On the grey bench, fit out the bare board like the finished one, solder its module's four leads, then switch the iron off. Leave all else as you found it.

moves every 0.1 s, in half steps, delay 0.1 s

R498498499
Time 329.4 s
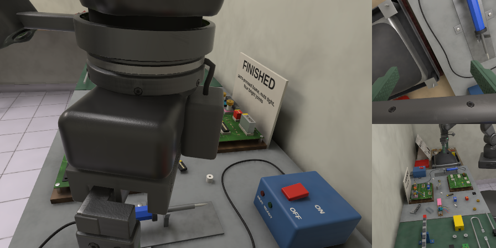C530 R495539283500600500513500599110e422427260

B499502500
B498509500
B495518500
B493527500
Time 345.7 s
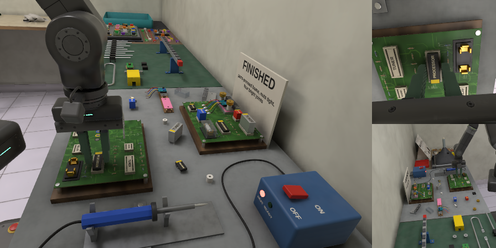C530 R460574344500600500403500478023e422432355

hold
R506484502
R517460505500496500500
R544456509500492500500
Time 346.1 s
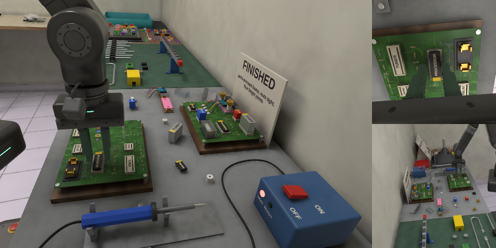C530 R462570345500600500403500477023e419430355

R578474516500488500500
R599492522500484500513
R605498522500482500500
R605498522500482500500
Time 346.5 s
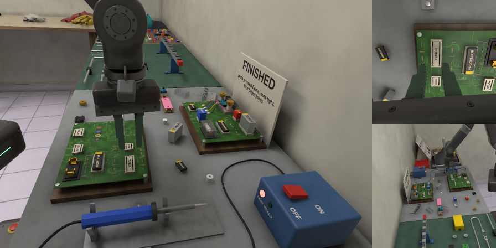C530 R483566349500600500406500466023e426434356

R603500523500482500500
R585512519500486500500
R558528512501490498500
R530530505501494498500
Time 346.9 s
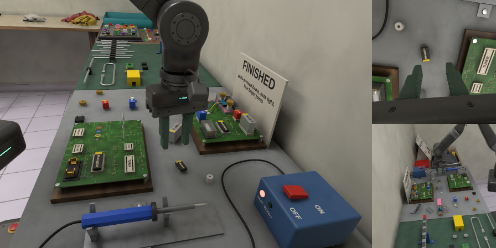C530 R502570353500600500410499456036e439443359

hold
R500502500
hold
hold
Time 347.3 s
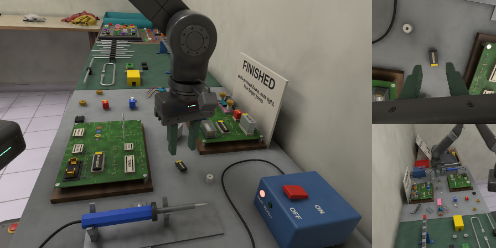C530 R503572353500600500411500455036e441445359

hold
hold
R496500499
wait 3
R500526500
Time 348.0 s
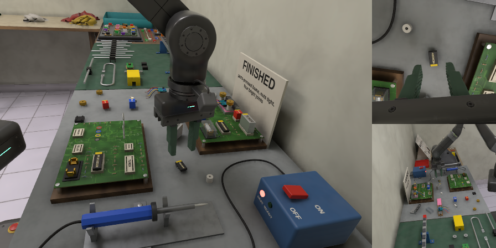C530 R503572353500600500411500455036e441445359

R500552500500498500500
R500550500
R498532499
R497516501
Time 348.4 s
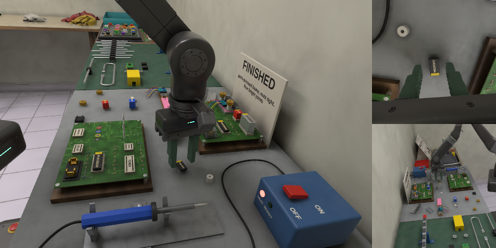C530 R503582353500600500411500454036e447450360

hold
R498500499
R498498499500500500464
R498498499
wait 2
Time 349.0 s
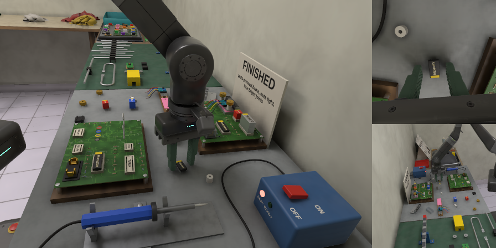C530 R503582353500600500411500454027e447450360

hold
hold
hold
hold
R498462499
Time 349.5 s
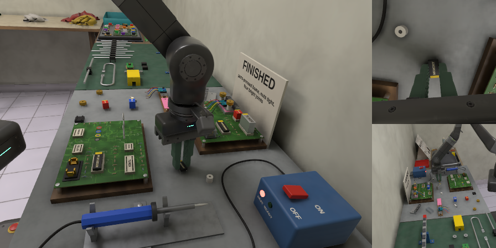C530 R503582353500600500411499454015e447450360

R494422500
R474402505501502498500
R448408512502506501500
R416440523502510501500
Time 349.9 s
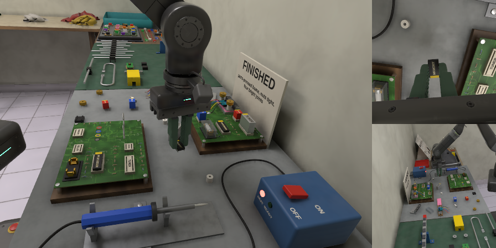C530 R497564354500600500410501456015e433439359

R391478530500512500500
R380496532499514502500
R378498531499514502500
R378498531500512500500
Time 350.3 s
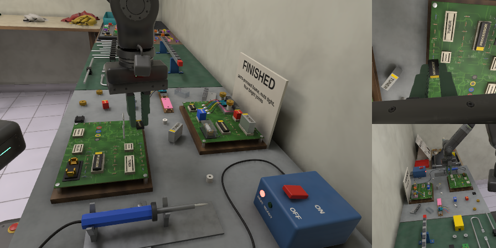C530 R469561362501600500406500466015e415429361

R378500531502512501500
R381504530502514501500
R388512529501514503500
R418534521499510502500
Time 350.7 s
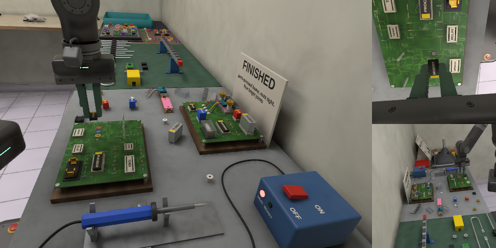C530 R444563369501600500403500476015e400424362

R454554512
R481540505502502501500
hold
hold
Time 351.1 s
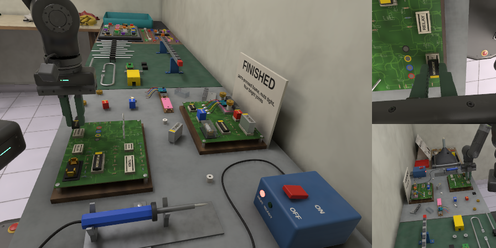C530 R440570370500600500403500478015e404426367

hold
R500500500
hold
R500500500
R502502501
hold
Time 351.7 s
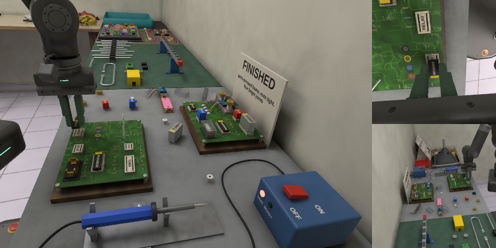C530 R440570370500600500403500477015e404426368

hold
hold
R499510497
R499522497
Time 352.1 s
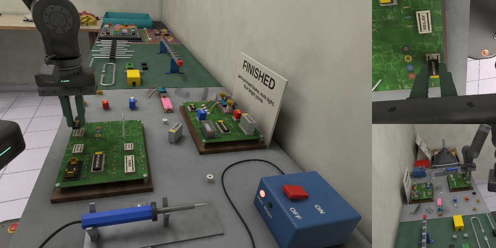C530 R440570370500600500403500477015e406427368

R501524498
R500520500
R498522499
R498524499
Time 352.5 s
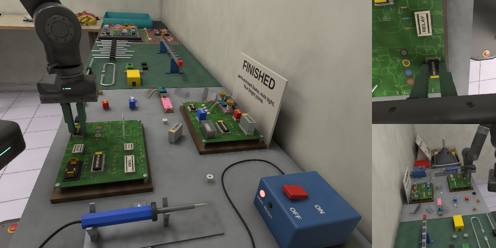C530 R441574370501600500403501477015e410429371

R498526499
R498526499499500502500
hold
hold
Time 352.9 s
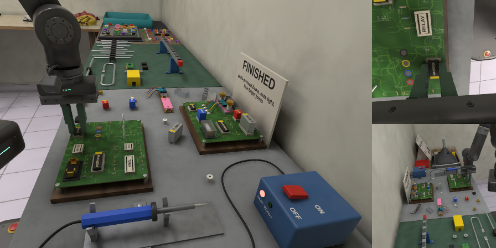C530 R441575370501600500403501477015e411429371

R498510499
R498500499
R498496499
hold
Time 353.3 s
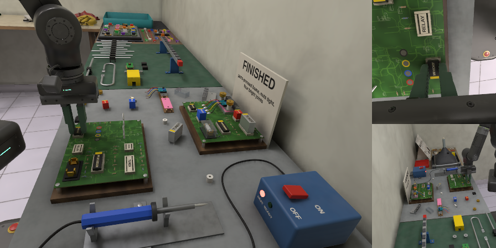C530 R441575370500600500403500477015e410429371

hold
R498496499500500500510
R498496499500500500508
hold
hold
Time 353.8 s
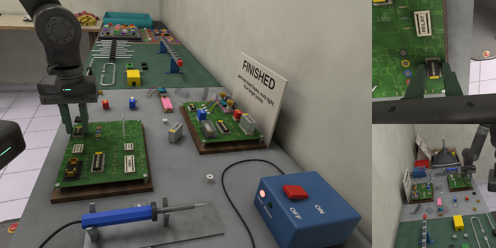C530 R440575370500600500403500477025e410429371

R502496501
R506474511
R510454528
R521462560500498500500
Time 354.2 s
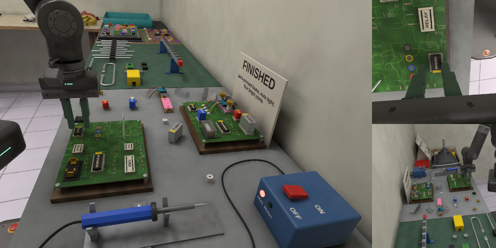C530 R442569373500600500403500477023e404426368

R534484589500498500516
R539498602
R539500602
R539500602
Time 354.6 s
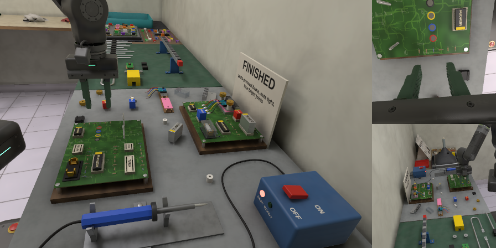C530 R450567395500600499403500477039e406429377

R540500600502498501500
R540498600
R538500595
R527514573
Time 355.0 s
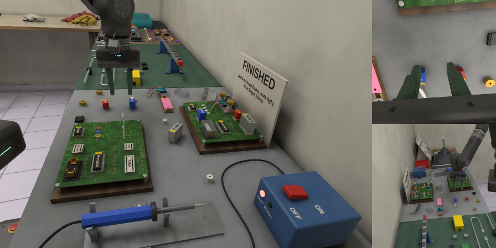C530 R460568419500600500403500476039e411435389

R518524548
R508516523
hold
hold
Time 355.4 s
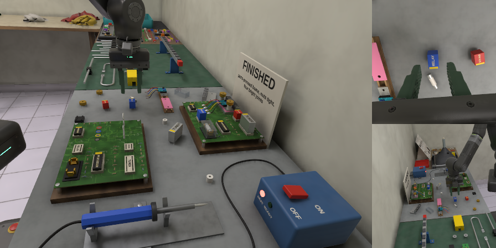C530 R462571424500600500403500476039e413439394

hold
R499500497
hold
R498498495
hold
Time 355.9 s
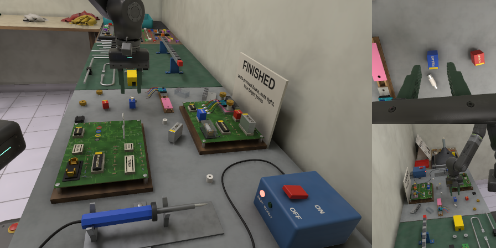C530 R462571423500600500403500476039e413439394

hold
hold
R502526501
R503550503
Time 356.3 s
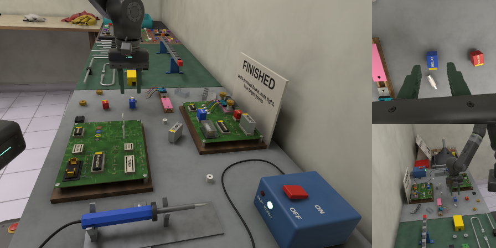C530 R462573423500600500403500476039e415440395

R503550503500502500500
R500534500
R499518497
hold
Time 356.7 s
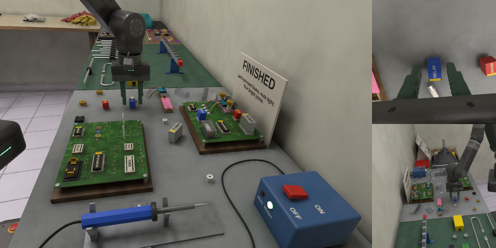C530 R462581424500600500403500477039e419445399

hold
R499498497500500500461
hold
hold
hold
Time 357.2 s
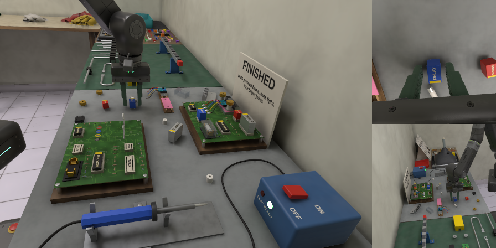C530 R462581424500600500403500477018e419445399

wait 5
R498498499
hold
R498496499
hold
hold
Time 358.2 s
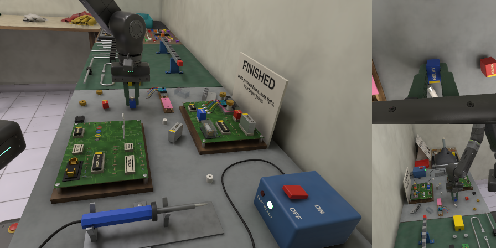C530 R462581424500600500403500477018e418444399

hold
R496468488
R493440469
R485444436
R477464405
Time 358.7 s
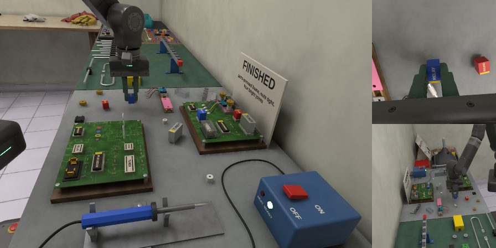C530 R461573419500600500403500477018e414437391

R474476391
R474484386
R474486386
R474486386
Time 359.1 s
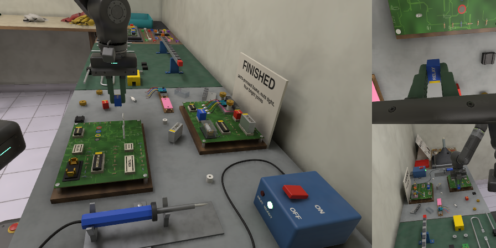C530 R455568392500600501403500477018e409430377

R474486386
R474488386
R473488388
R476490393498502499500
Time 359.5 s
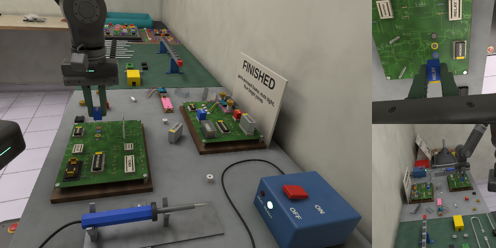C530 R450565370500600501403500477018e404425363

R481508417
R489524446
R496520473
hold
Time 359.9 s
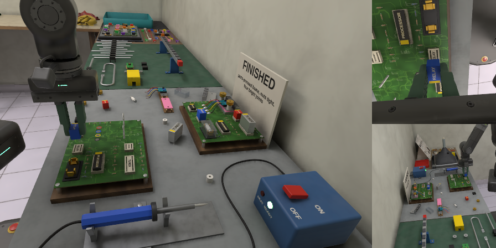C530 R446568354500600500403500477018e407426359

hold
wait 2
R500500500
hold
R500500500
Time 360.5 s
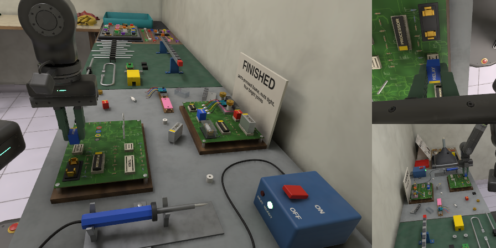C530 R446568354500600500403500477018e407426359

hold
R500500500
hold
R500502500
R500512500
R500524500
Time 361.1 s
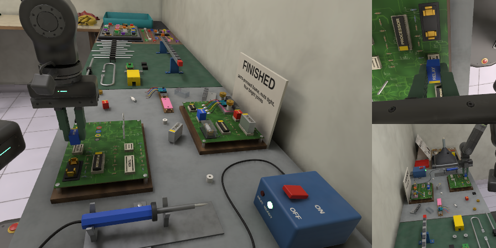C530 R446570354500600500403500477018e409426360

R498526499
R498522499
R498520499
R500524500
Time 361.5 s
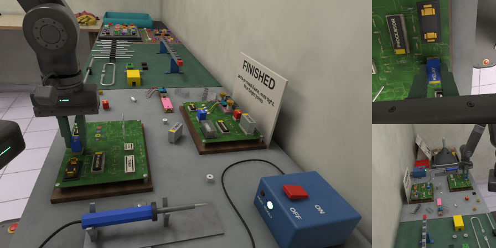C530 R446573354500600500403500477018e414428361

R499524497
hold
hold
R499510497
R499500497
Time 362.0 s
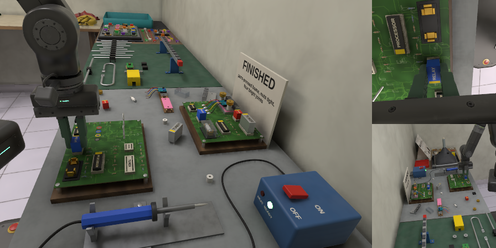C530 R446573354500600500403500477018e414429361

R498496499
hold
hold
R499496497500500500510
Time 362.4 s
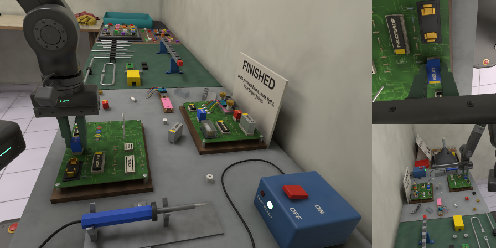C530 R446573354500600500403500477018e413429361

R499496497500500500508
hold
hold
hold
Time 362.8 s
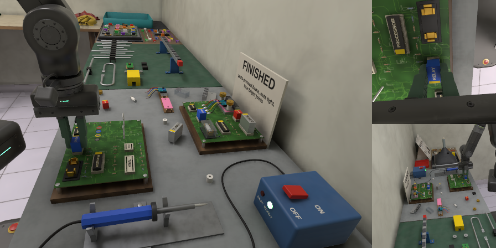C530 R446573354500600500403500477026e413428361

R500498500
R500484506500502500516
R499456514500508500500
R496448537500524500500
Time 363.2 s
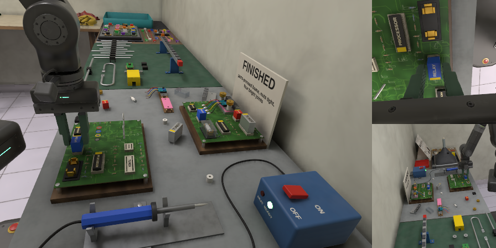C530 R446567357500600500402500483040e407426360

R491466572500544500500
R491488598500558500500
R491498608500562500500
R491502610502564501500
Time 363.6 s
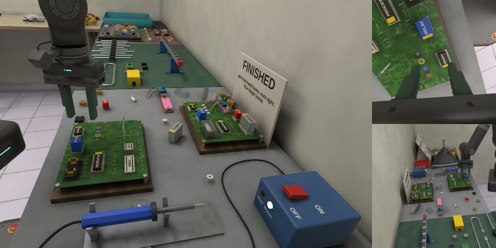C530 R445564375500600499402501520042e400425366

R490504612502566501500
R491506610502568501500
R491504610502566501500
R491504608502564501500
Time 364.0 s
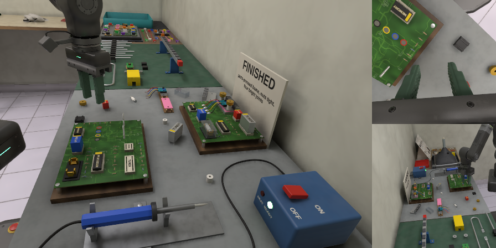C530 R443565400500600499424500565042e400427378

R491504604502562501500
R493516583502552501500
R496534554502534501500
R498534527503516499500
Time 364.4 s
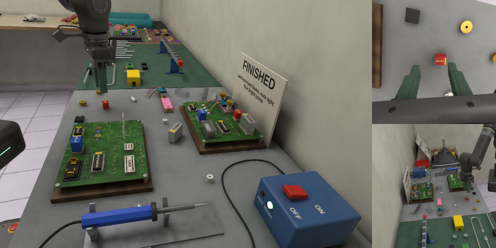C530 R442569418500600500454500589042e401432389

R499516508
R499502497500502500500
hold
hold
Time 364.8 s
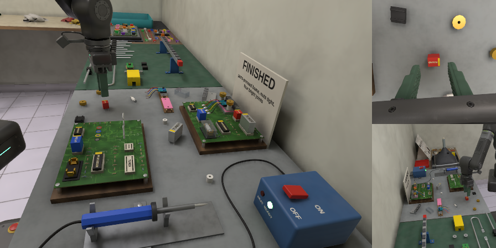C530 R441571419500600500456500590042e402433391

R503526499
R503552499502502501500
R503552499
R501534498
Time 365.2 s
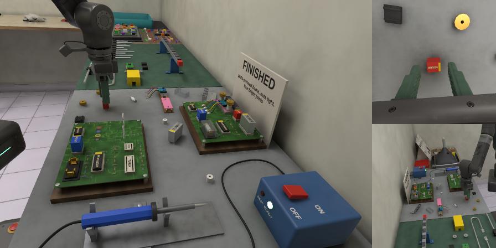C530 R442579420500600500457500590042e407438397

R499516497
hold
hold
R498500499500500500460
R500500500500500500460
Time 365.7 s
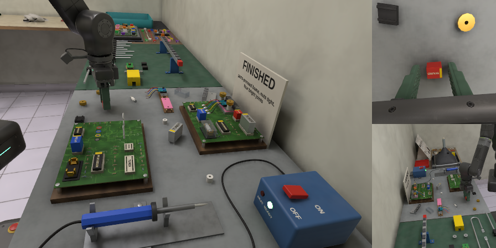C530 R442582419500600500457500590042e408439399

R501498498500500500460
R499498497
R499500497500500500462
hold
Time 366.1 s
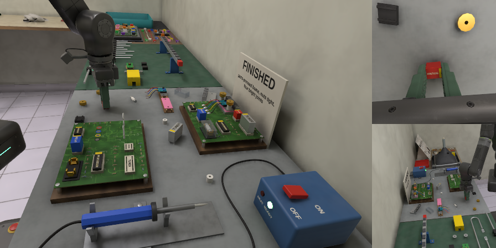C530 R442582419500600500457500590021e408439399

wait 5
R501468498
R502434494
R510416474500502500500
R524420451500506500500
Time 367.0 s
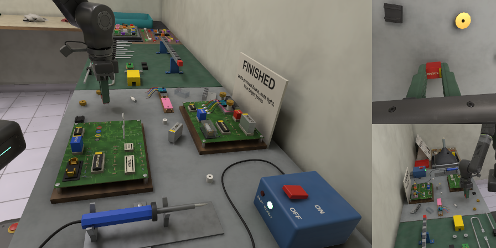C530 R443570417500600500457500590021e403432389

R536444426500508500500
R547472409498508499500
R552484402498510499500
R552486400498510499500
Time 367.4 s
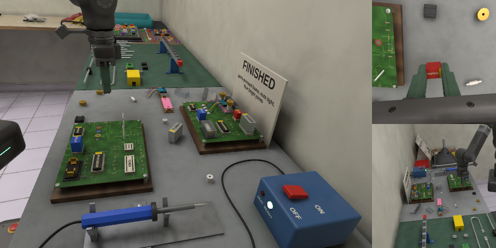C530 R451562401500600500463500593021e403428376

R551488398498510499500
R551488400500510500500
R551488400500510500500
R551490400498510499500
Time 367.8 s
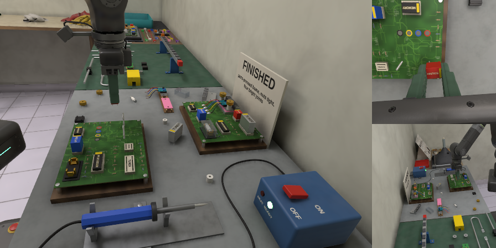C530 R462559379499600501470499595021e408427366

R548508405498510499500
R544530416499508497500
R530550447499506497500
R511558477
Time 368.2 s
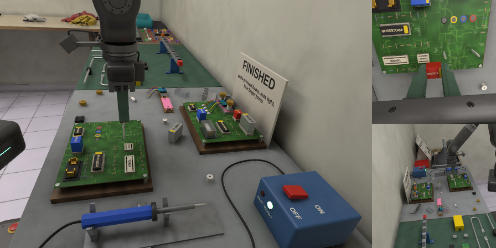C530 R472562360500600501477499597021e418430361

R502540494
hold
R498500499
hold
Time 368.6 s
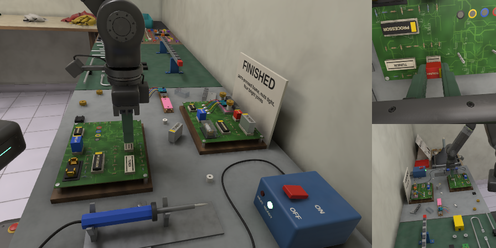C530 R473569359500600500477500597021e423433362

R498502499
R498512499
R498520499
R500522500
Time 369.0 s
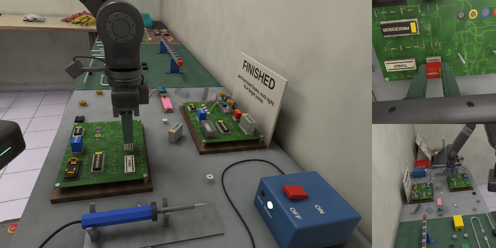C530 R473571359500600500477500597021e425434362

R498522499
R498520499
R498524499500502500500
R498526499
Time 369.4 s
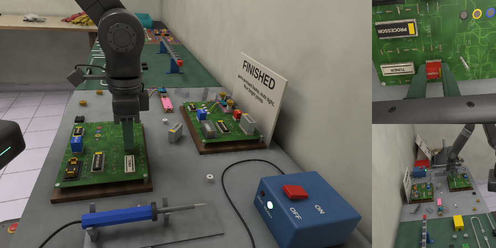C530 R473574359500600500477500597021e427435363

hold
hold
R498512499
R498500499
R498498499
